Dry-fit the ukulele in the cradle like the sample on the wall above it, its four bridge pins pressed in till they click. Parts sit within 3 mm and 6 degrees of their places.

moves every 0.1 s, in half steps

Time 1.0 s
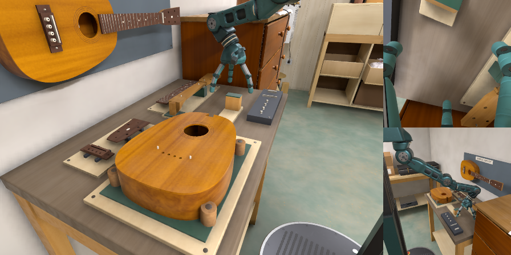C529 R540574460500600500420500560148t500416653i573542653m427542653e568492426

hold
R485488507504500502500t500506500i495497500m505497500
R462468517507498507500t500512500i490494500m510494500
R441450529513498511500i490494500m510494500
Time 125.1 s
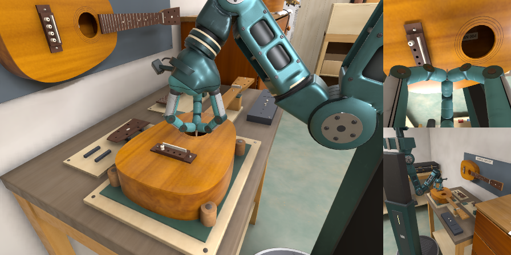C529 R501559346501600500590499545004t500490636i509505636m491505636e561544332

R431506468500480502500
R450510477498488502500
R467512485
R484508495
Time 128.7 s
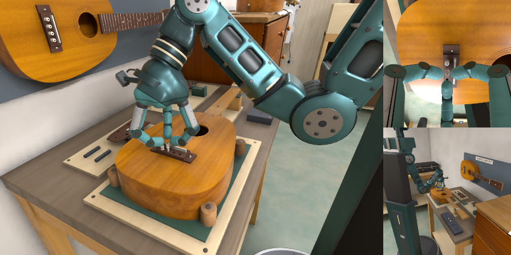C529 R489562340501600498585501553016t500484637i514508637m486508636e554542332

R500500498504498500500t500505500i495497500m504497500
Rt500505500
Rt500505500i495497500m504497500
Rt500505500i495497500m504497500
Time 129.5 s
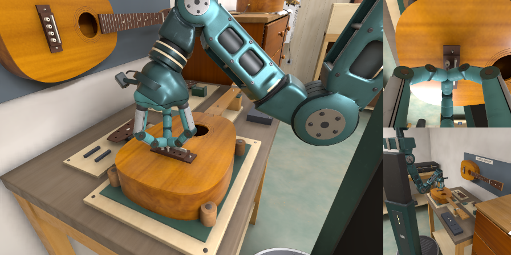C529 R488563340500600500584500554000t500492638i507504638m493504638e555542332

R500518500t500509493i488493490m511494491
R502520500t500514489i481489483m517490484
R502524500t500516487i479488480m520489481
R500524500
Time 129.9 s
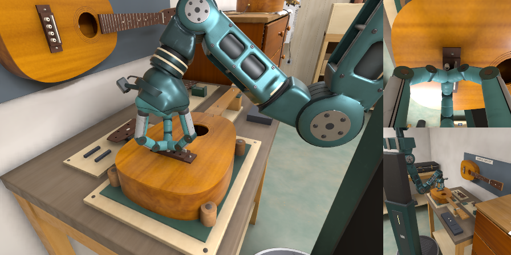C529 R488565340500600500584500554000t500494635i506503636m494504635e556543331

R502526500t500515489
R502528500i480488482m519489483
R500524500
R500512500
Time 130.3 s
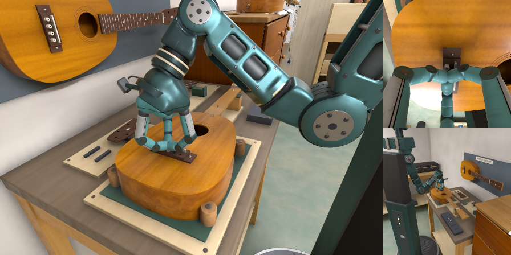C529 R488565340499600500584501554000t500494635i506503636m494504635e556543331

R500496500
R500482498
R500472498t500515488i480488481m519489482
R502478500
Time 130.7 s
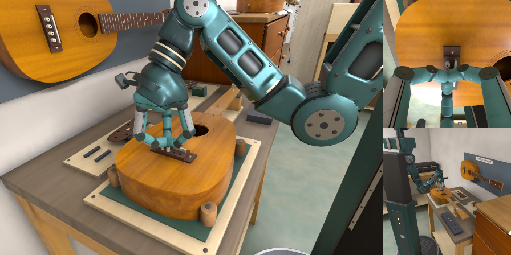C529 R488562340500600500584500554000t500494636i506503637m494503636e554542332

R502492500
hold
hold
hold
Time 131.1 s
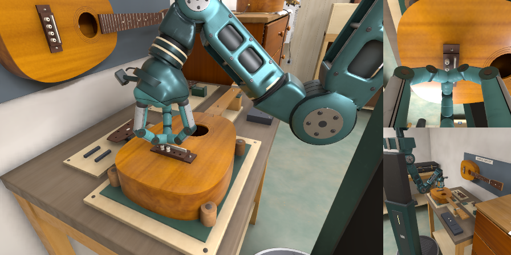C529 R489561340500600500584500554000t500494636i506503637m494503636e554542332

Rt500512491i483490485m515491486
R507500507t500509492i486492487m512493488
R518502520500504500500t500500496i496498493m503498494
R533502539500512500500t500490499i507504498m493504499
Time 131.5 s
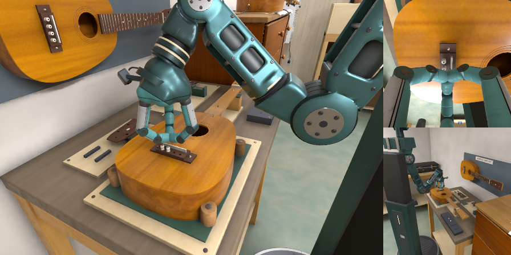C529 R490561342500600500585500553000t500493636i506503636m494504636e555542332

R547502556500522500500t500486501i512507501m489507501
R560500570500528500500i511506502
R567500576500530500500i507504502
R569502580502532498500t500499501m498501501
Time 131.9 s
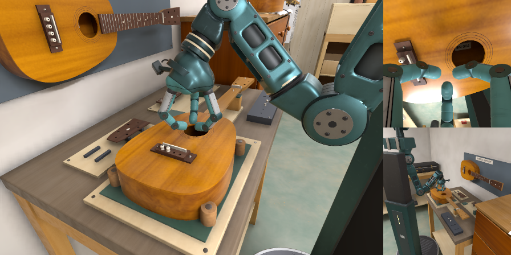C529 R503561356500600499593501535022t500480636i517510637m484510636e563544334

R569502582502534498500t500501500
R569502582502532498500i499500500
R569502582502532498500
R571502583500532500500
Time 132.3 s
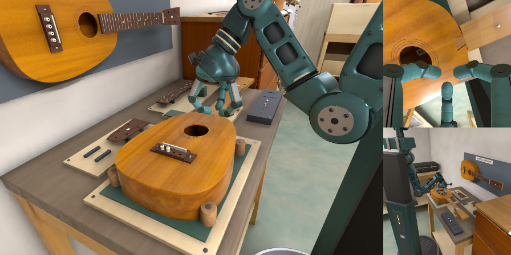C529 R518562374500600500599500511022t500481636i517510637m483510637e568544336

R571502583500532500500t500501500i499499500m501499500
R569502582502532498500
R569502582502532498500
R569506582502532498500
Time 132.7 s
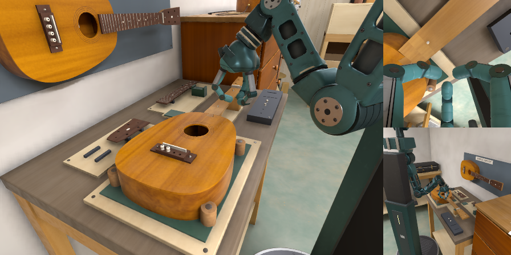C529 R534562392499600499599500486020t500482636i516509637m484509637e571544341

R567510582502532498500
R569516580500532498500
R569520578502532498500
R569524576502532498500
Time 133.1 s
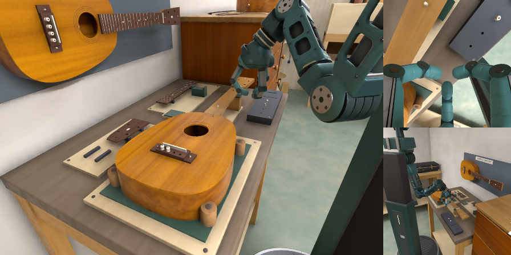C529 R549566410500600500593500462020t500482636i516509637m484509637e574542348

R567528576502534498500
R562532572502530500500
R555536563502524500500
R542540552502516498500
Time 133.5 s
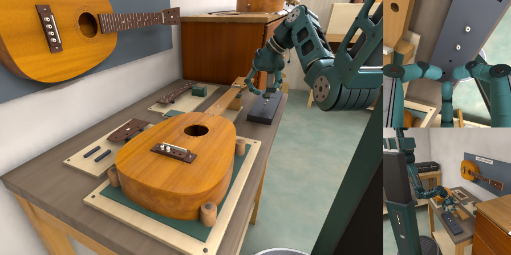C529 R563573426500600500582500443020t500482636i516509637m484509637e577540355

R527544539502508498500
R514542523
R505530512
R502520504
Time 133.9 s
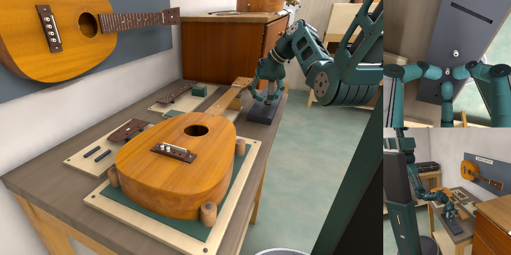C529 R567581432500600500580500440019t500482636i516509637m484509637e579539357

R500518500
R500514500
R498506500
hold
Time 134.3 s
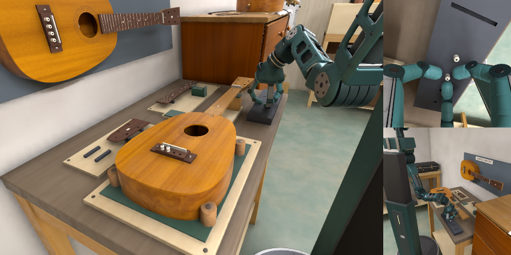C529 R567584432500600500580500440019t500482636i516509637m484509637e579539357

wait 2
Rt500504500i496497500m505497500
hold
Rt500504500i496497500
Rt500504500i495497500m505497500
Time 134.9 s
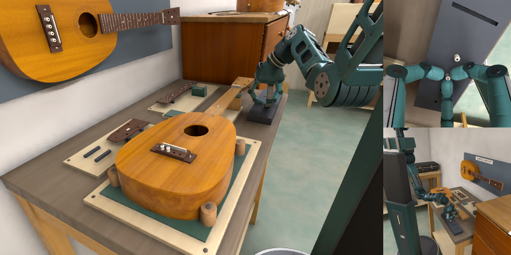C529 R567584432500600500580500440011t500486636i512507637m489507637e578539356

Rt500504500m505497500
Rt500504500i495497500
Rt500504500i500500499m500500499
Rt500500499i498499499m502499499
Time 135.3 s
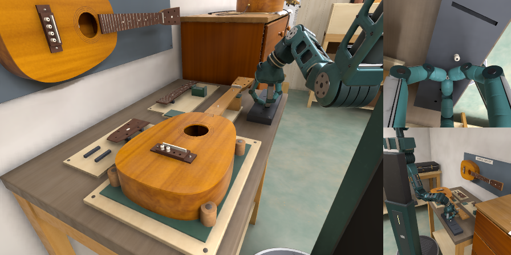C529 R567584432500600501580500440005t500490637i510506638m491505638e578539356

Rt500501498i496498496m505497496
Rt500502498i494496496m507496496
hold
hold
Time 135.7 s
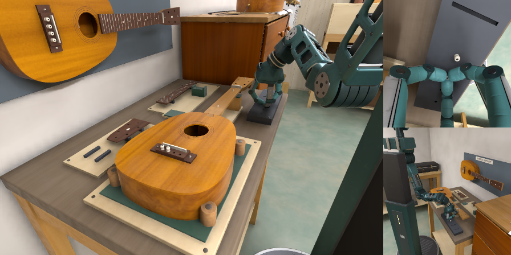C529 R567584432500600500580500440003t500490636i509505637m492505637e578539356

R500486500
R500472500
R500466500
R498462496
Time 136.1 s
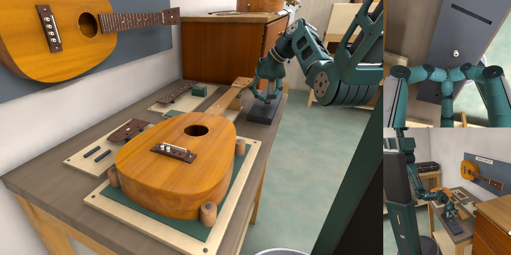C529 R567579432500600501580500440003t500490636i509505637m492505637e578539357

R489452485
R478446472498498500500
R464452453498488500500
R448462435500478500500
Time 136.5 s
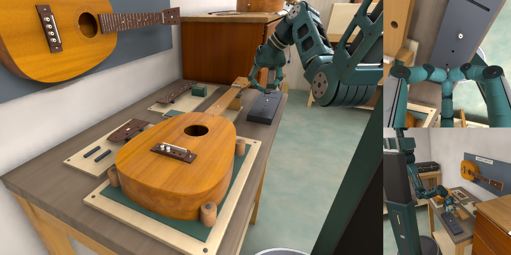C529 R562568426500600500582500443003t500490636i509505637m492505637e577539356

R439474422500472500500
R435482418498468500500
R433486418498466500500
R433486418498466502500
